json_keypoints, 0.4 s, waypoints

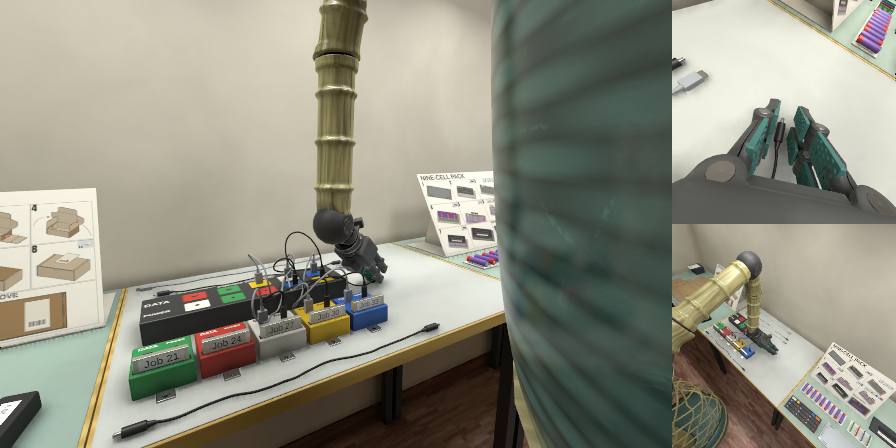R 599 -485 811, 4 -74 -67, -100 -5 0, 21. Base. Camera 153 178 1096, 65 -74 -20, -75 -66 -2
{"arm": {"points": [594.7, -395.5, 890.9, 619.7, -483.7, 810.8, 578.6, -485.8, 810.8]}, "base": [0.0, 0.0, 0.000]}

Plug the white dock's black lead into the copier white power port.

{"arm": {"points": [595.0, -396.4, 890.6, 609.5, -485.0, 810.4, 589.4, -486.0, 810.4]}}
